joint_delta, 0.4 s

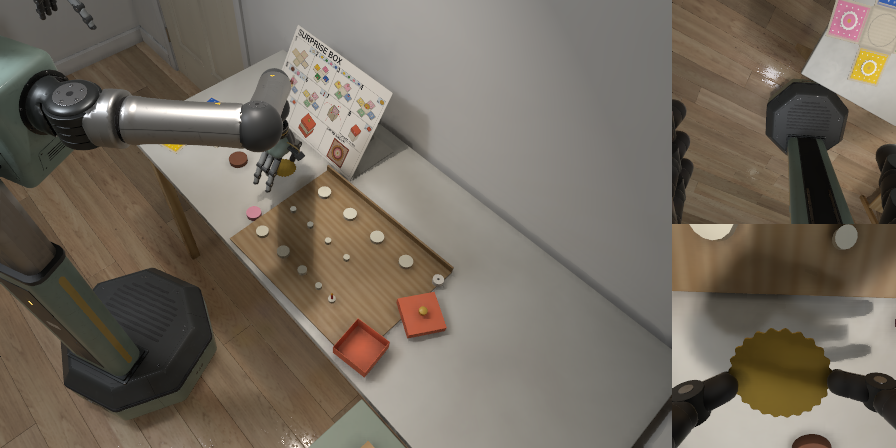R joints 90 73 -114 102 -66 -6 -46, 444 -455 88, 2 -1 -100, -96 28 -3, 57, tips 0 -40 134, 23 85 141, 0 35 132, -23 88 140. L joints 131 39 -108 118 -84 32 -105, 447 183 397, 0 0 -100, 0 -100 0, 126, tips 0 76 145, 23 -74 147, 0 -74 147, -23 -74 147. Torso joints 807. Base. Camera -424 -1010 1252, 53 23 -82, 42 -91 1

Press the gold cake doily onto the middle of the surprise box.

R485342519525487489510485t500506499i500504498m500493498r500501500 L499501500503502498503500 T502 B500500500
